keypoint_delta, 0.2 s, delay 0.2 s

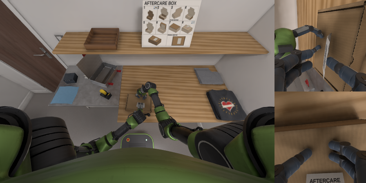R 41 869 427, 0 100 0, 99 0 -10, 29, tips 0 -24 146, 12 23 147, -12 22 146. L 29 792 299, 9 57 82, -6 82 -56, 22, tips 0 18 143, 12 -21 145, -12 -21 145. Base. Head 0 60. Camera 966, 0 87 50, 100 0 0

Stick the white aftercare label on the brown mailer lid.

R500502500504501499495501500t500500500i500499500m500500500 L501473511500493505498512493t500494498i500506499m500506499 E499500
